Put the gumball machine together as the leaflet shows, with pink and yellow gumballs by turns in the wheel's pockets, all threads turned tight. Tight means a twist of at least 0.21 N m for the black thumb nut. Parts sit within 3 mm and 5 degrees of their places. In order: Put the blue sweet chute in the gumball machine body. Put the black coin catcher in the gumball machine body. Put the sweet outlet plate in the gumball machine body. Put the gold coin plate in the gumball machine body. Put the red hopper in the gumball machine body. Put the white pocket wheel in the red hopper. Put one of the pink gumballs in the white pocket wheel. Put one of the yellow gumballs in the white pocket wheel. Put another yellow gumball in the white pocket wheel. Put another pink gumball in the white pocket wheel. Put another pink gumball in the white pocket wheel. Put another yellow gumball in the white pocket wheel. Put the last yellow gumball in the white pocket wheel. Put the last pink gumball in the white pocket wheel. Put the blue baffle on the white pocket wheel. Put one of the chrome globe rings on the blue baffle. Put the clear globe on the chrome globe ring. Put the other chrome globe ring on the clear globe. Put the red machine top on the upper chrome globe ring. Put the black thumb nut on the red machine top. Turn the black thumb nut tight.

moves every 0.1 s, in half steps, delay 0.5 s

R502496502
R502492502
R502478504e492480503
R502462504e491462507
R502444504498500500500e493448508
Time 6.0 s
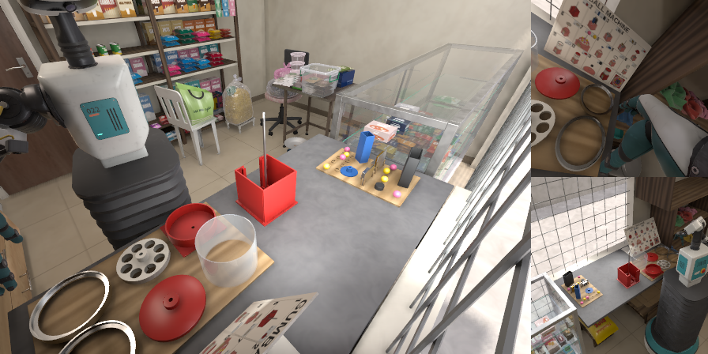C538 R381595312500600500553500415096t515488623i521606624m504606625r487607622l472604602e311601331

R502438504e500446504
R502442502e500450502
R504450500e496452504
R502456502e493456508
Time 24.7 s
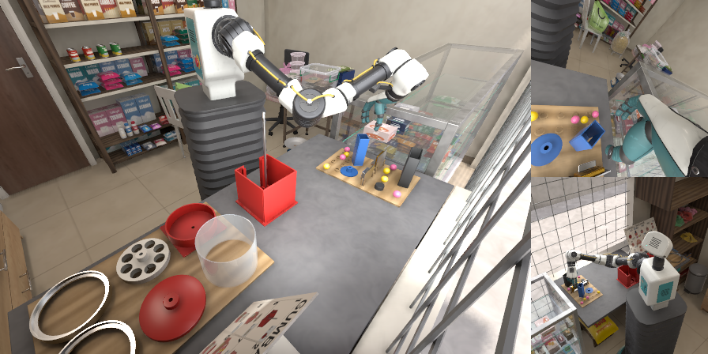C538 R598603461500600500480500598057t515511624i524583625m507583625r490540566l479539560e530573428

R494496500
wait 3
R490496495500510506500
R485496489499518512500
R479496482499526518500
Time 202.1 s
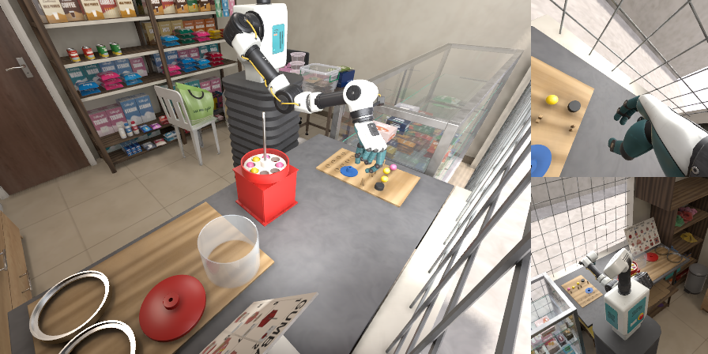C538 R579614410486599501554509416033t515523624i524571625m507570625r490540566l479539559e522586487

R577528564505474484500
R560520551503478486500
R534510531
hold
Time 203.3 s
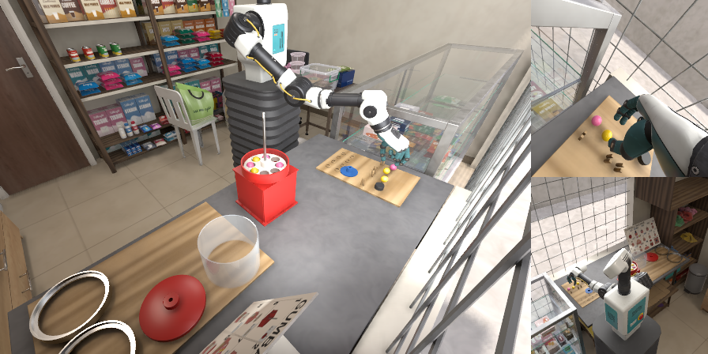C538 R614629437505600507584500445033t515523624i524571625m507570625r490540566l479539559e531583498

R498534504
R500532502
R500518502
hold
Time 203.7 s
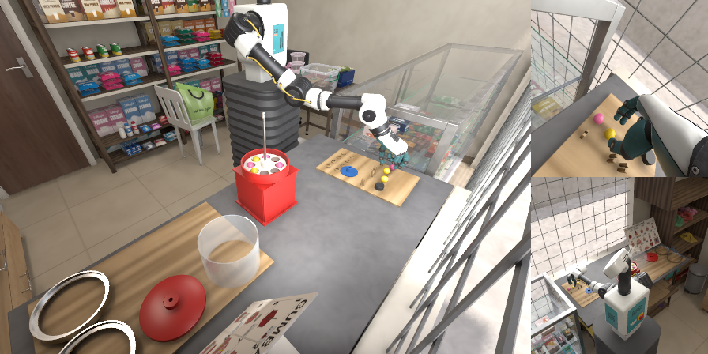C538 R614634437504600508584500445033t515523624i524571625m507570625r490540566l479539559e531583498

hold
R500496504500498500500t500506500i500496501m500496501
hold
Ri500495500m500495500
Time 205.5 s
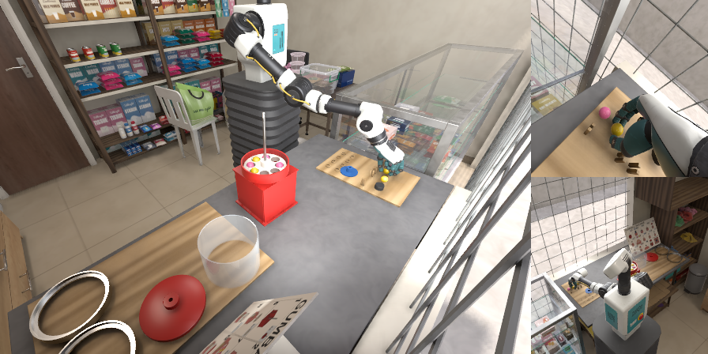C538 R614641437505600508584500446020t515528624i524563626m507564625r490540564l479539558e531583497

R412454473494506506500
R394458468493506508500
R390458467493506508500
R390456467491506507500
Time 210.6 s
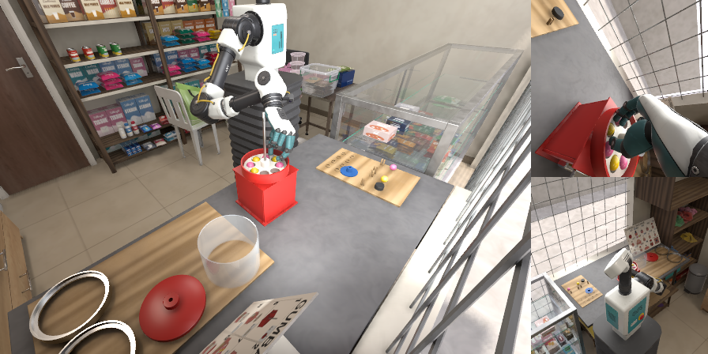C538 R505602409468591472566500425027t515526625i524568626m507568625r490540565l478539559e440590475

R607522514513490483500t500497500i500503500m500503500
R611534513513490483500
R611538513515490485500
R607538512515492489500
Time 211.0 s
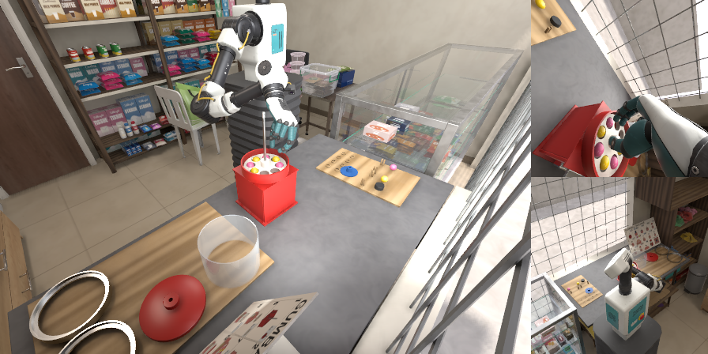C538 R508595409470592473567500426027t515526625i524568626m507568625r490540565l479539559e442587472

R609538515513492489500
R609538517511492489500
R607538516511492489500
R609536517511492491500
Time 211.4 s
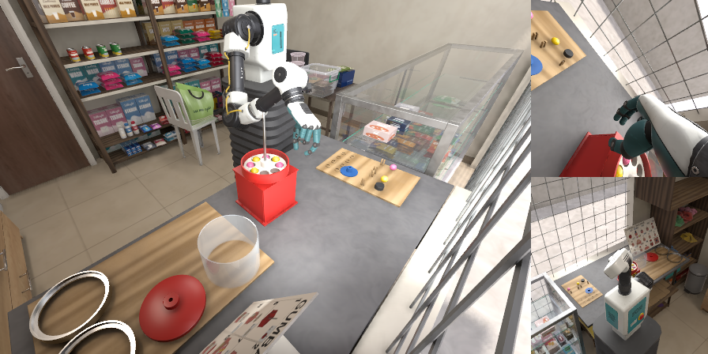C538 R529600412482597481572499430032t515524625i524571626m507570625r490540566l479539560e469600478

R609536517511492491500
R607536518509492493500
R607536520509494493500
R607536520509494491500
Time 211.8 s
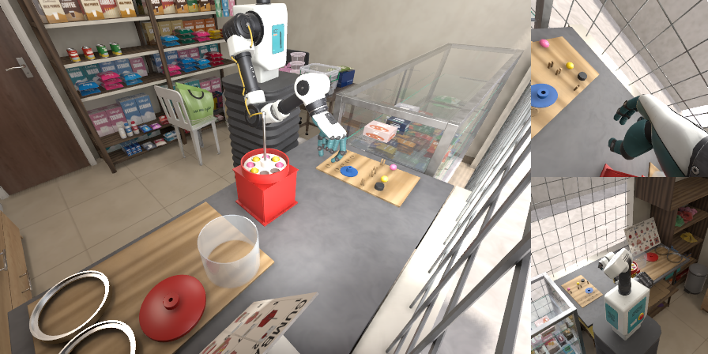C538 R551609414490599490576501435033t514523625i524571626m507571625r490540566l479539560e491602485

R607534520509494491500
R607536522509492491500
R605534522509492491500
R591530521507494490500
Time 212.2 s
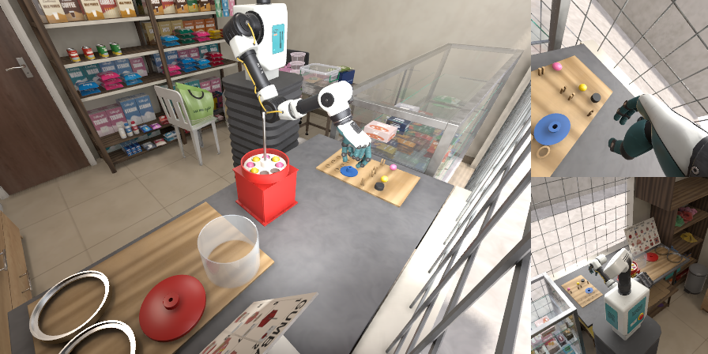C538 R573617418495600497579502439033t514523625i524571626m507571625r490540566l479539560e507598489

R571520518505496492500
R539510513
R515502507
hold
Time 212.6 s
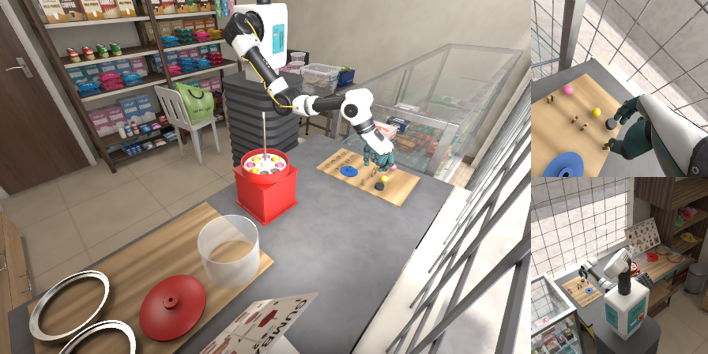C538 R595625422501600504582502443033t514523625i524571626m507571625r490540566l479539560e520590491

hold
hold
hold
hold
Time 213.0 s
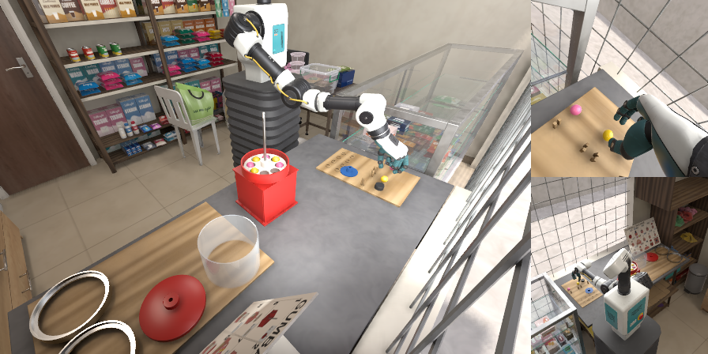C538 R607629425504600507584501446033t514523625i524571626m507571625r490540566l479539560e528582490

R496496502
hold
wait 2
R500516502
R500534500
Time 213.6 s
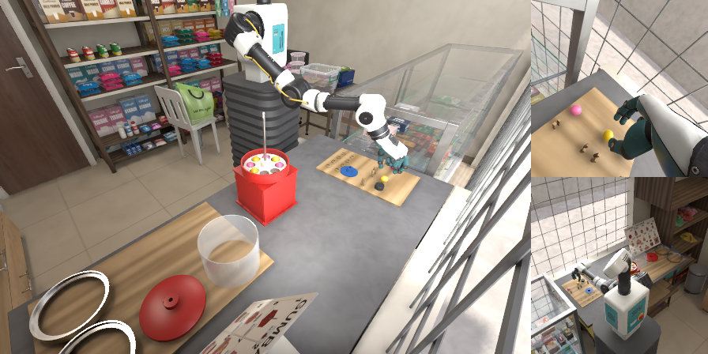C538 R607629425505600507584500445033t514523625i524571626m507571625r490540566l479539560e528582490

R500544500
R500538500
R500534504
R500530504
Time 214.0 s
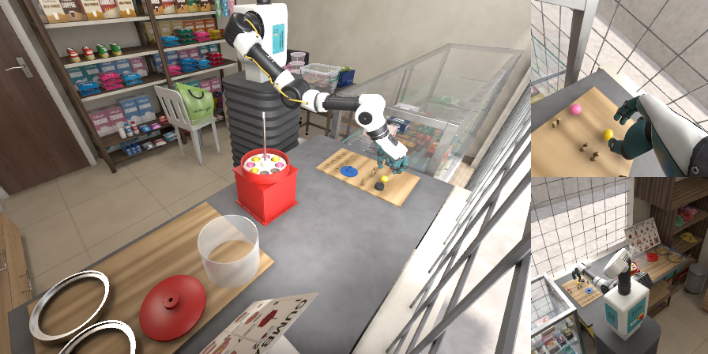C538 R607629424505600507584500445033t514523625i524571626m507571625r490540566l479539560e528582490

R500518504
hold
hold
Rt501507500i500493500m499495500
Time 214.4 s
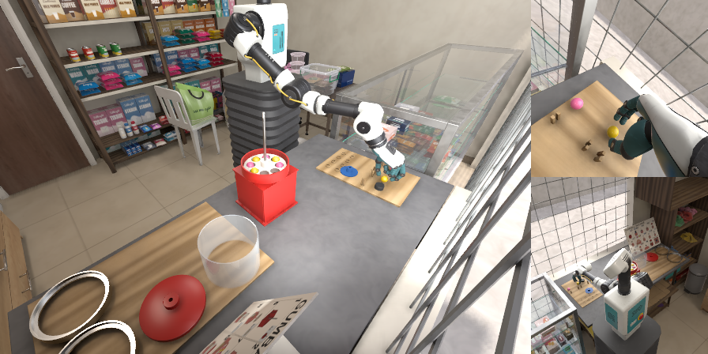C538 R607638424504600507584500445033t514523625i524571626m507571625r490540566l479539560e528581489

hold
Rt500506500i500493500m500495500
Rt500505500i500493500m500495500
Rt500500499i500497500m500495500
Ri500499499m500497500
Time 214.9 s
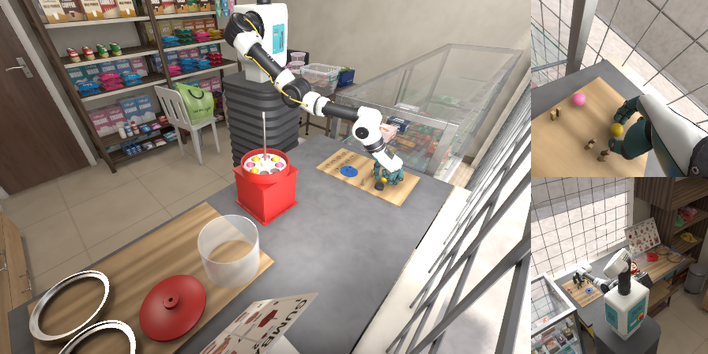C538 R607641424505600507584500445033t514523625i524571626m507570625r490540566l479539560e528581489

Rt500504499i499497499m500500499r500500499l500500499
hold
Rr500500498l500500498
Rm500499500
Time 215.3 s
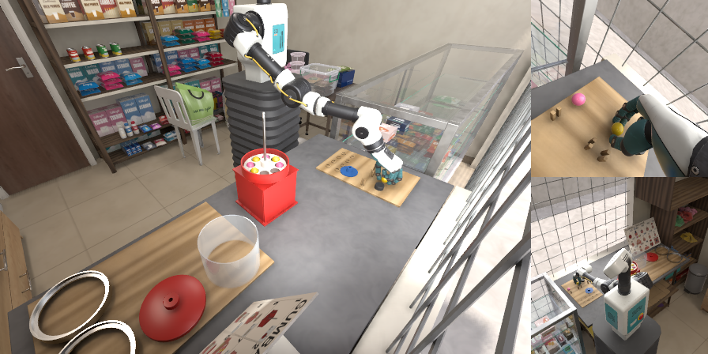C538 R607641424505600507584500445020t515529625i524564626m506565626r490540566l479539560e528581489

hold
hold
hold
R500472502
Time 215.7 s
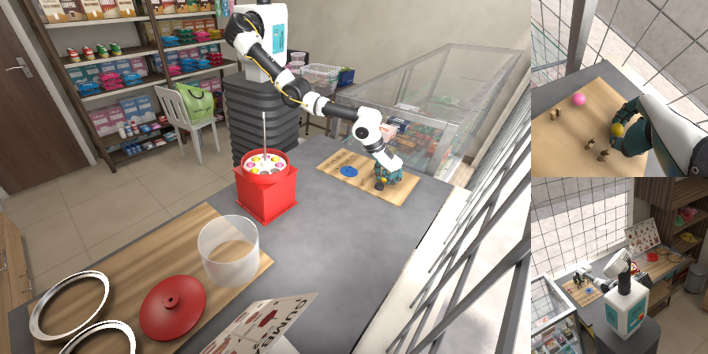C538 R607641424505600507584500445019t515529625i524563626m506564625r490540565l479539559e528581489

R498448502502500500500
R494434500502496498500
R480440494502488498500
R451448482502482500500
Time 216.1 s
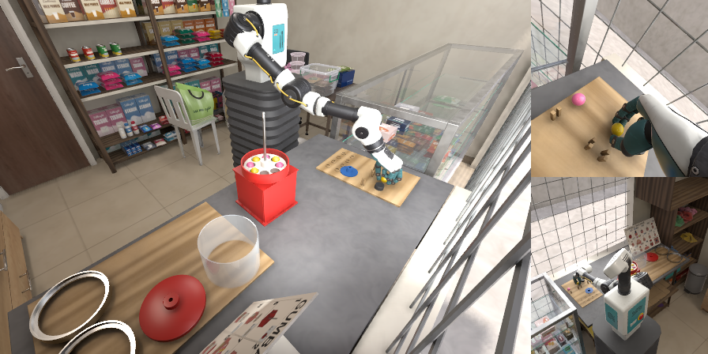C538 R607641424505600507584500445019t514529625i524563626m506564625r490540564l479539558e528581489

R420450470502478502500
R400452464502476502500
R394452466502476502500
R394454468502476502500
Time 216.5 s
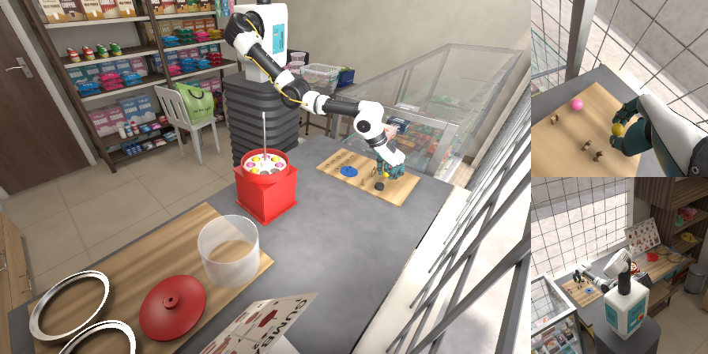C538 R606633424505600508585500447019t514529625i524563626m506564626r490540564l479539558e526582488

R394452468502476502500
R394452468502476500500
R394452468500478500500
R392452470500476502500
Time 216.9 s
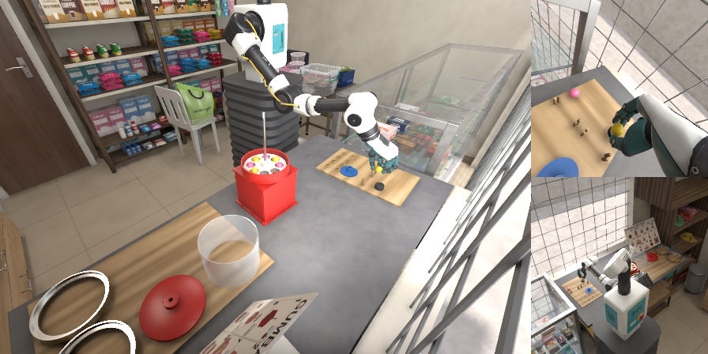C538 R593624419503600509591501458019t514529625i524563626m506564626r490540564l479539558e519586483

R392452472500476502500
R394452474500478502500
R392452474500478504500
R394448476498478504500
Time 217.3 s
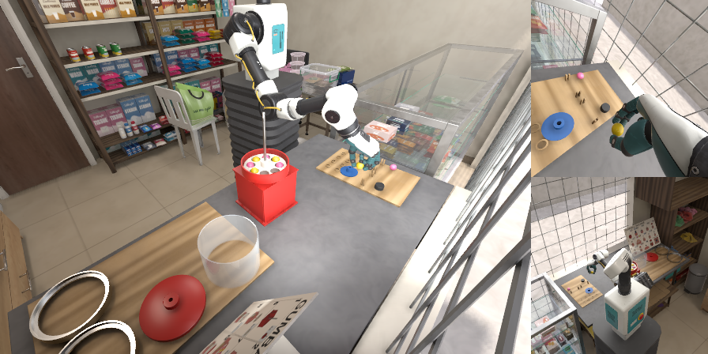C538 R570615411501599510597501475019t514529625i524563626m506564626r490540564l479539558e499588471

R394448476498478502500
R392452475500480502500
R392460474502480500500
R388474471502480498500
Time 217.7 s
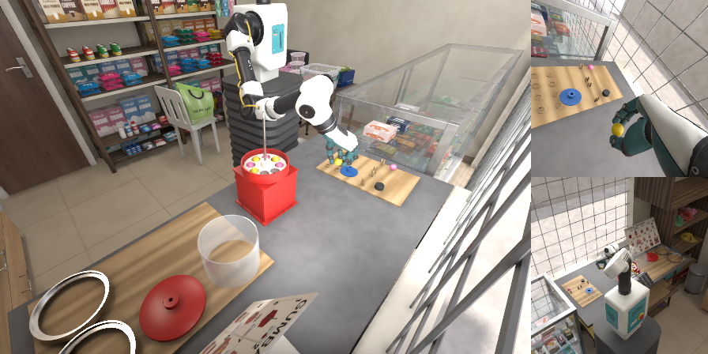C538 R549606405498600509599503490019t514529625i524563626m506564626r490540564l479539558e482584461

R390484471502480494500
R400496474504482494500
R423500482504486494500
R454502492
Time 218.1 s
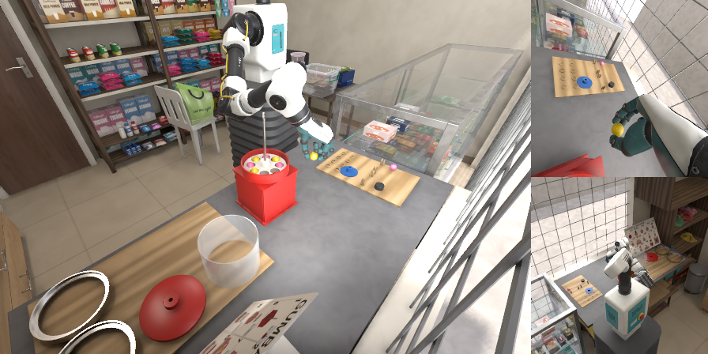C538 R531598400496600507600504503019t514529625i524563626m506564626r490540564l479539558e468577456

hold
hold
hold
hold
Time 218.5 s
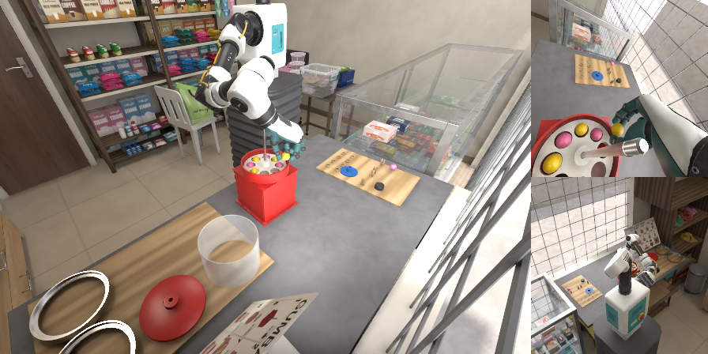C538 R508595394498600509598501518019t514529625i524563626m506564626r490540564l479539558e452565452

R500510502
R502524502498500500500
R502532502
R502528502t501503499i500498499
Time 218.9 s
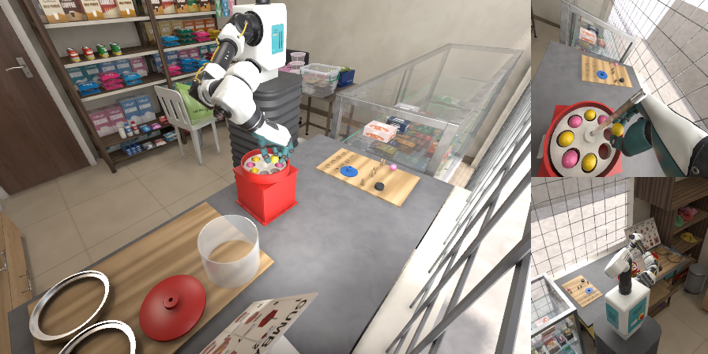C538 R504596393498600509598500520019t514529625i524563626m506564626r490540564l479539558e450564452

R500514504t500501500i500499500m500499500
R500504504t500499500i500501500m500501500
Rt500497500i500504500m500505500
Rt500496500i500505500m500506500
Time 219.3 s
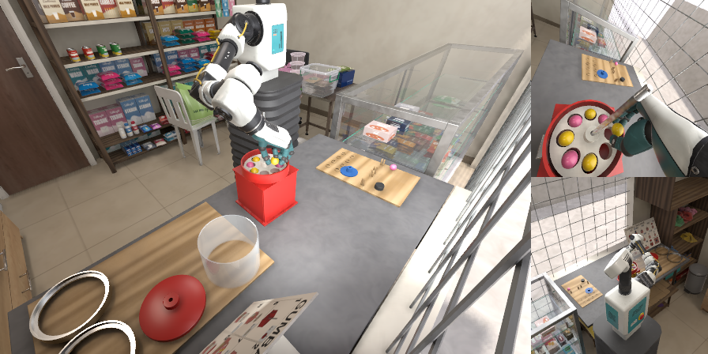C538 R504598393498600509598500520019t514529625i524563626m506564626r490540564l479539558e451565452

hold
Rt500499500
Rm500506502
Rm500506502
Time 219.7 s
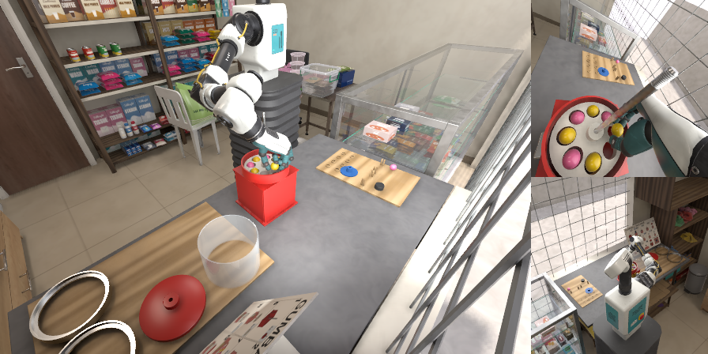C538 R504602393499600509598500520020t515528625i524563626m506563625r490540564l479539558e451567453

Rm500507502
Rm500507502
Rm500508502
hold
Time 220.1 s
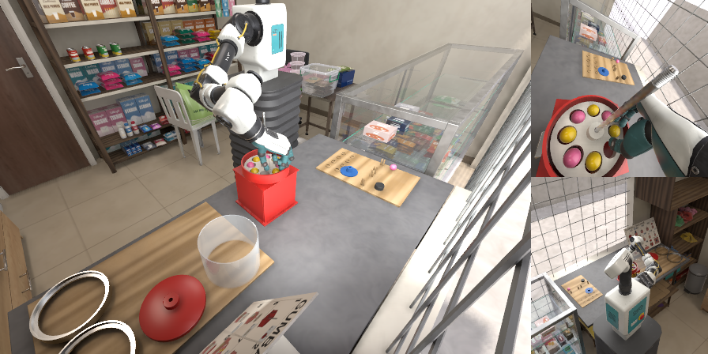C538 R504602393499600509598500520027t514525625i524568626m506565624r490540564l479539558e451567453

Rm499508502
R504484502
R506458502500500502500m499508502
R521446508496498504500
R547460518492498505500i500502500m500498500
R574486530490496505500t500498500i500504500m501497499r500500501l500500501
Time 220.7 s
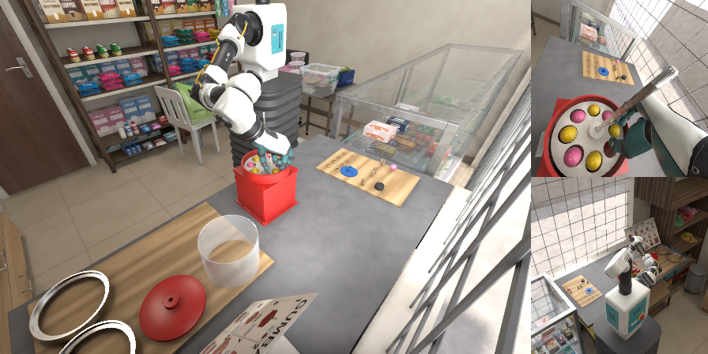C538 R503602393499600509598500520028t514525625i524568626m506568625r490540564l479539558e451567453

R597504538488496503500i500503499m501497498r500500502
R609514543488496499500m500498499l500500502
R611522543488498497500t501499500
R609530543488500497500
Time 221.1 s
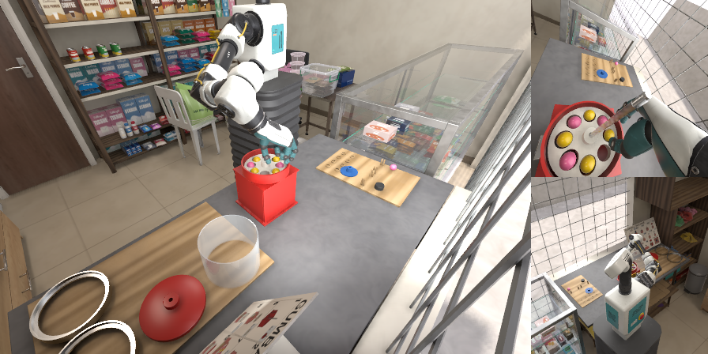C538 R506595393497600507598501521032t514525625i524568626m505575627r490540564l479539558e451565452

R607534542488500497500
R607536544488498495500
R607534546488498495500
R605534546488500495500
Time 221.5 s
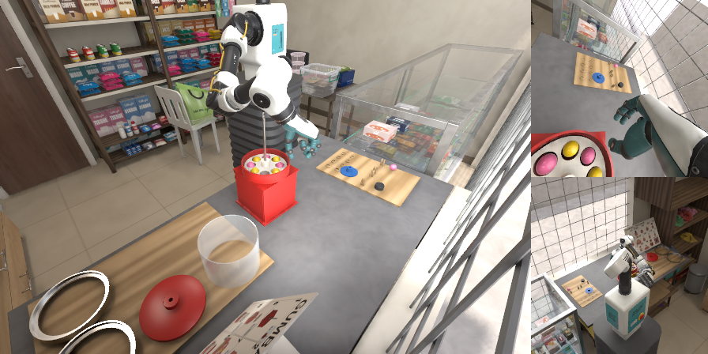C538 R525597400496600499597504523033t514523625i524571625m506571625r490540566l478539559e462573454

R607532548488500495500
R605532548488500495500
R606532550488502495500
R604534550486502495500
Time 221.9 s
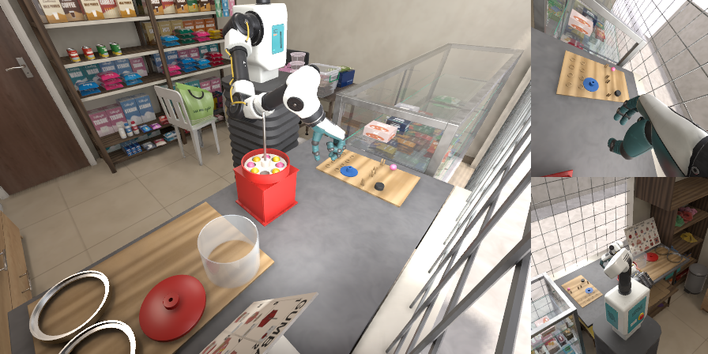C538 R546604407498600492597504523033t515523625i524571625m506571626r490540566l478539560e479584461

R602532552486500495500
R604532552486500495500
R604530552486502497500
R602530554484502497500
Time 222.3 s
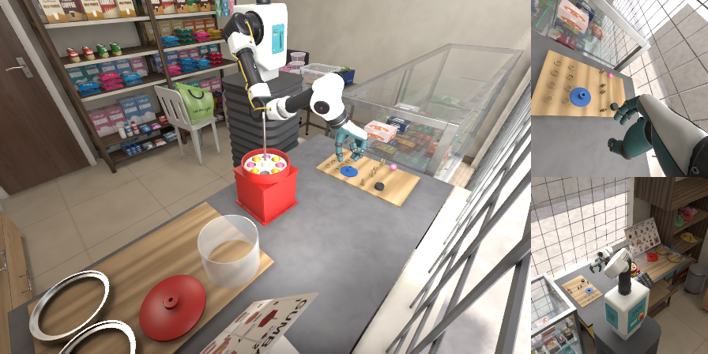C538 R570612417502599484597502522033t515523625i524571625m506571626r490540566l478539560e501591475

R602530556484500497500
R600530558484500495500
R600530560484500495500
R592528555484502495500
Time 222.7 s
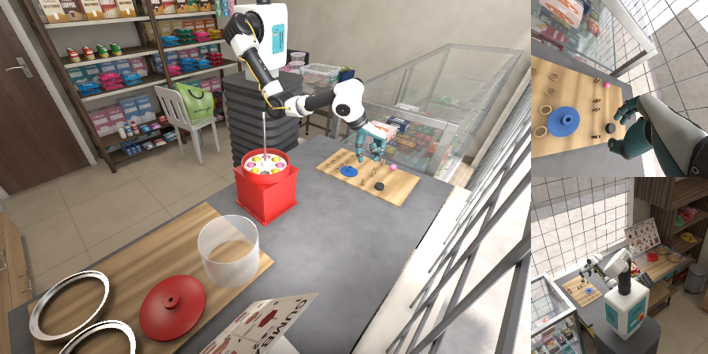C538 R588619425504597477598501522033t515523625i524571625m506571626r490540566l478539560e513592485

R580522548484500495500
R553516534
R525506518494500498500
hold
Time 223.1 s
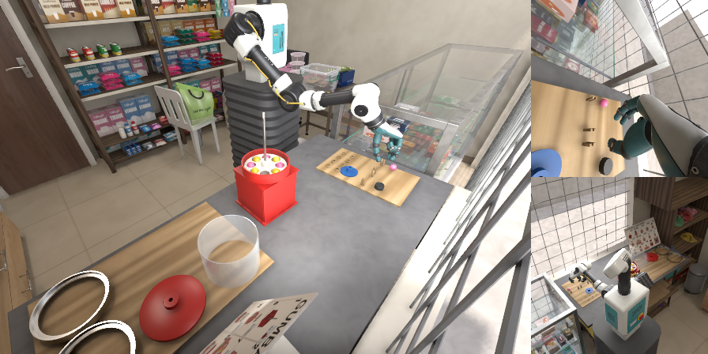C538 R608625436506594467598501521033t515523625i524571625m506571626r490540566l478539560e526588497

hold
hold
hold
hold
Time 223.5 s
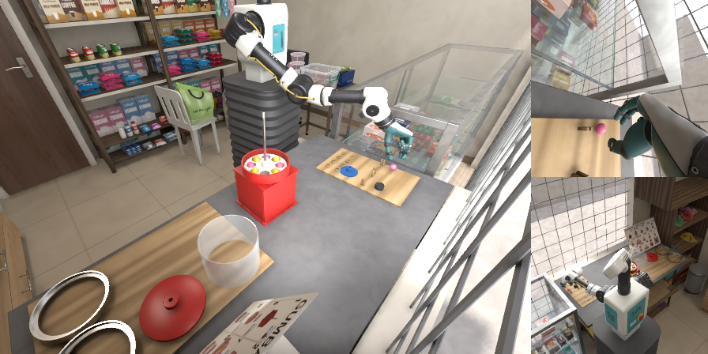C538 R623630444508591460598501521033t515523625i524571625m506571626r490540566l478539560e534583504

R500516500
R498534498500502498500
R498542498
R498536500
R500532502
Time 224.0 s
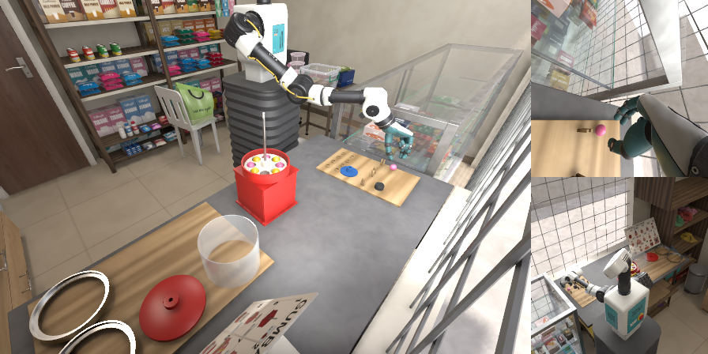C538 R623630444508591459598501521033t515523625i524571625m506571626r490540566l478539560e534583505

R500528504
R500516504
hold
hold
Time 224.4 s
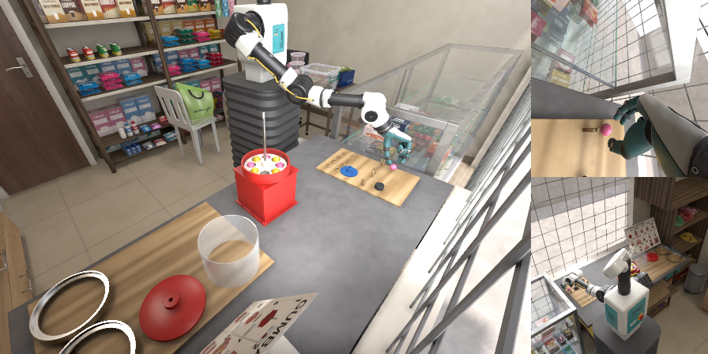C538 R623635443508591459598500520033t515523625i524571625m506571626r490540566l478539560e534583504

R498498502t500506500i500495500m500495500
hold
Rt500506500i499500500m500494500
Rt500505500i499501500m500494500
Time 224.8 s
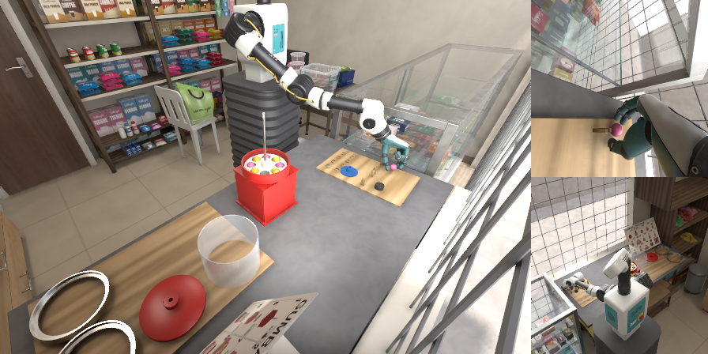C538 R623641443509591459598500520033t515523625i524571625m506571626r490540566l478539560e534582503

Rt500505500m500494500
Rt500505500m501494500
R500498502t500505500m501494500
Rt500505500m500494500
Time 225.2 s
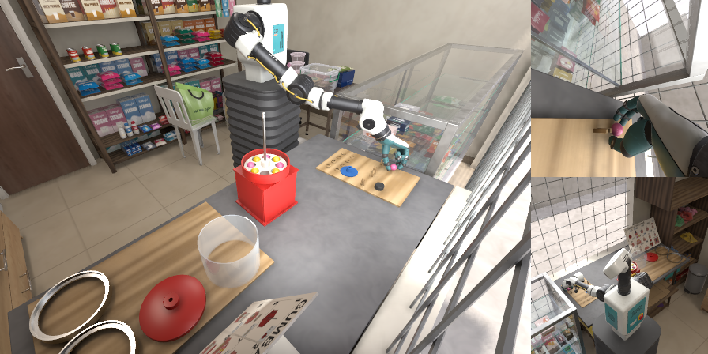C538 R623641443509591459598499520026t515528625i524570626m506566626r490540566l478539560e534582503

Rt500505500m500494500
Rt499505500m500494500
Rt499505500
Rt500502499i500498500m500499499
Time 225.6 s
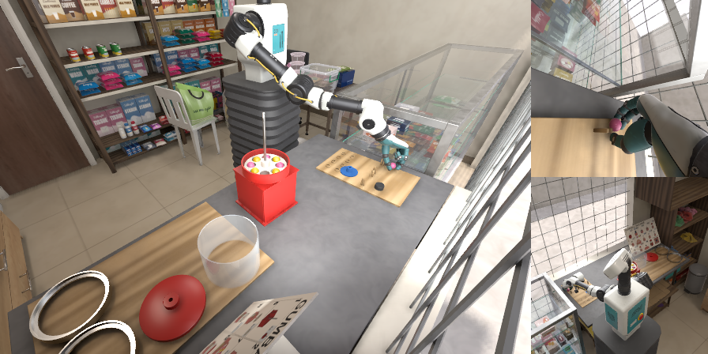C538 R623641443509591459598500520017t515533625i523571626m506559626r490540566l478539560e534583503

Rr500500499l501500499
Rr500500498l501500498
hold
hold
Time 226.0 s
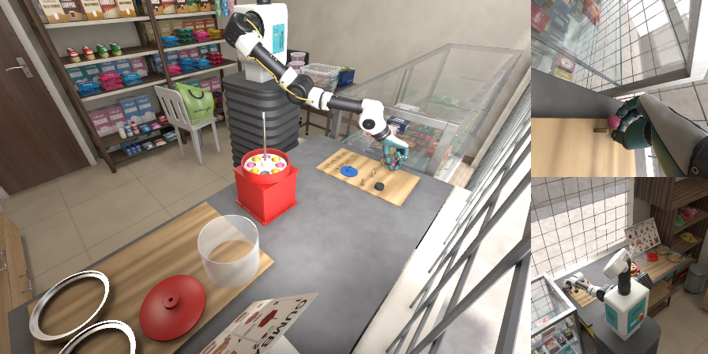C538 R623641443509591459598500520007t515539625i523571626m507552626r490540566l478539560e534582503

hold
hold
hold
hold
hold
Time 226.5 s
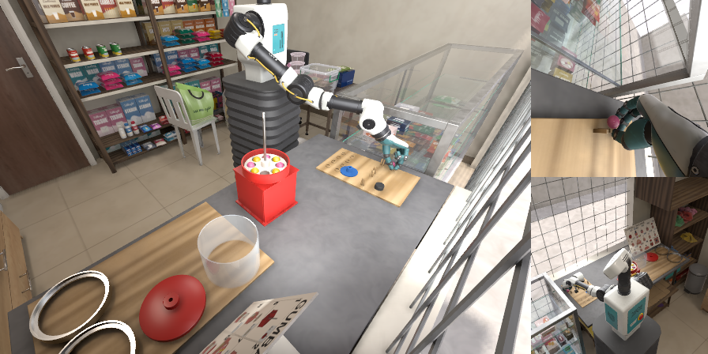C538 R623641443509591459598499520006t515540624i523570626m507552625r490540564l479539558e534582503

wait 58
Rt500499500m500501500
Rt500491501i500501500m500509501
Rt500482501i500504500m500519501r500500502l500500501
Rt500480500i500505500m500521500l500500502
hold
Ri500503499
hold
hold
Ri500500501
Ri500499501
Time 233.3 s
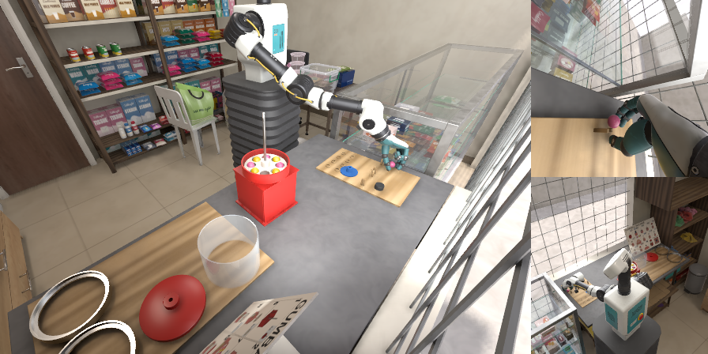C538 R623642443509591459598500520031t515525625i523573626m507569626r490540566l479539559e534583503

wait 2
R504468494
R507442485502500500500
R491432467510504501500
R463450457518508501500t500504500i500496500m500496500
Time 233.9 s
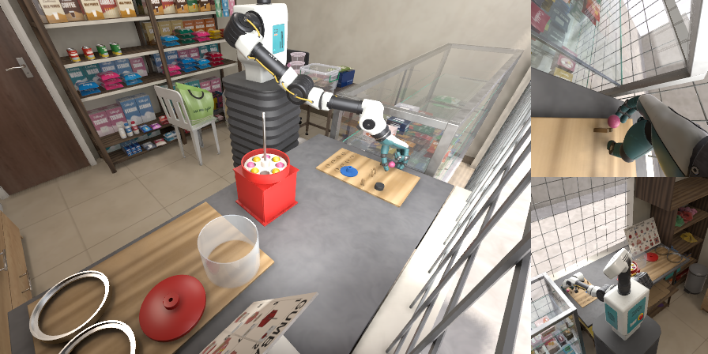C538 R623642443509591459598500520042t515518624i523576626m507575625r490540566l479539560e534582503

R434462443522510502500t500502500i500498500m500499500r500500499l500500499
R417468437524510502500t500504500i500496500m500497500r499500500l501500500
R405468434524510502500t500501500m500499500r500500499l500500499
R409468437524510502500t500502500m500498500r500500501l500500501
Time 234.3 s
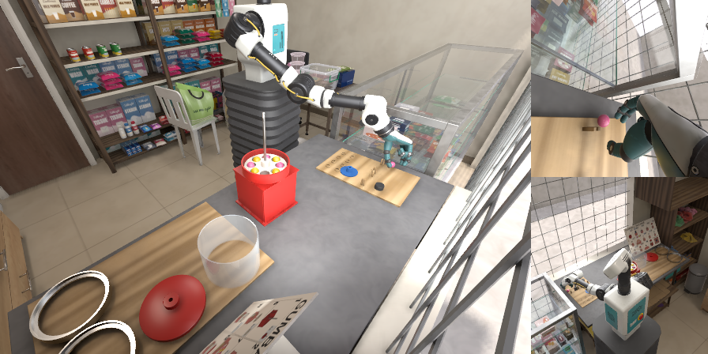C538 R623634440508592461598499519042t515518624i523575626m507575625r490540566l479539560e534581500

R418472445520508502500r500500499l500500499
R437476459516508501500r500500501l500500501
R462486479
R484492495
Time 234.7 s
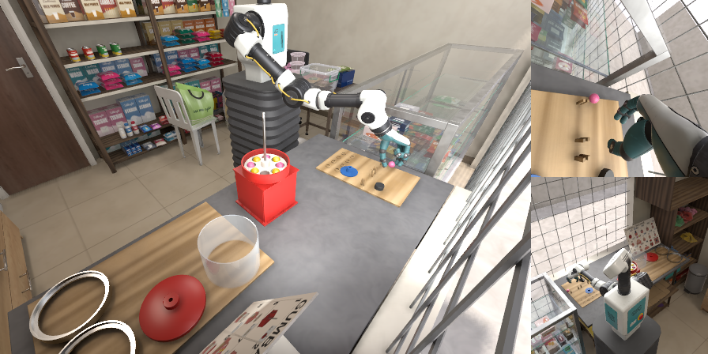C538 R608627428505597475599498512035t515522624i523571626m507572625r490540566l479539559e527584491

R498496502
hold
hold
B500500505
